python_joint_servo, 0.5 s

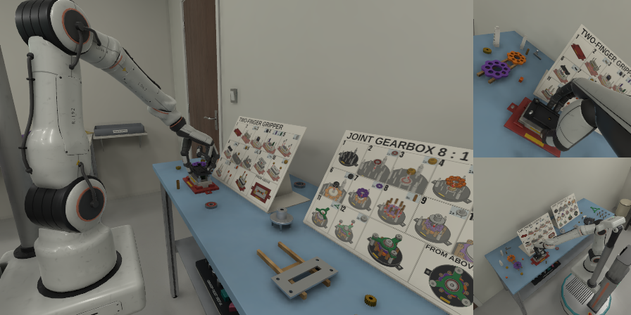R joints -49 1 119 -55 49 65, 467 340 73, -1 0 -100, 100 -1 -1, 53, tips 21 30 177, 34 104 178, 9 104 178, -15 61 79, -31 59 72. Torso joints 417. Base. Camera 163 -618 387, 43 86 -26, 89 -45 -1
arm.servo_j([-0.858, 0.023, 2.081, -0.964, 0.859, 1.129])
arm.gripper.move(0.053)
arm.move_thumb(0.021, 0.030, 0.177)
arm.move_index(0.034, 0.104, 0.178)
arm.move_middle(0.009, 0.104, 0.178)
arm.move_ring(-0.015, 0.061, 0.079)
arm.move_little(-0.031, 0.059, 0.072)
torso.move(0.417)
base.move(0.000, 0.000, 0.000)

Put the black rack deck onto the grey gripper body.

arm.servo_j([-0.859, 0.032, 2.092, -0.976, 0.840, 1.158])
arm.gripper.move(0.038)
arm.move_thumb(0.023, 0.045, 0.174)
arm.move_index(0.033, 0.097, 0.177)
arm.move_middle(0.009, 0.097, 0.176)
arm.move_little(-0.031, 0.059, 0.073)
